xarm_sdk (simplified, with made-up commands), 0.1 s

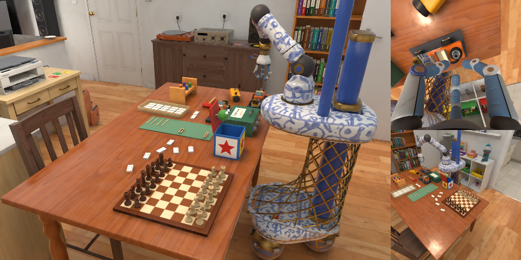R 293 -389 174, -1 -1 -100, -78 -63 1, 30, tips 0 -23 146, 20 11 147, -19 12 147. Base. Camera 59 1514 760, 30 -84 -46, -94 -34 0
arm.set_servo_cartesian([293.2, -388.6, 174.0, 179.3, -0.4, -51.2])
arm.set_gripper_position(179)
arm.move_thumb(0.0, -22.8, 146.4)
arm.move_index(20.5, 11.4, 146.9)
arm.move_middle(-19.3, 11.7, 146.6)
base.move(0.0, 0.0, 0.0)

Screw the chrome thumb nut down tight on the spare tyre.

arm.set_servo_cartesian([292.8, -388.2, 208.3, 179.3, -0.1, -51.2])
arm.set_gripper_position(182)
arm.move_index(20.8, 11.2, 146.9)
arm.move_middle(-19.4, 11.9, 146.7)
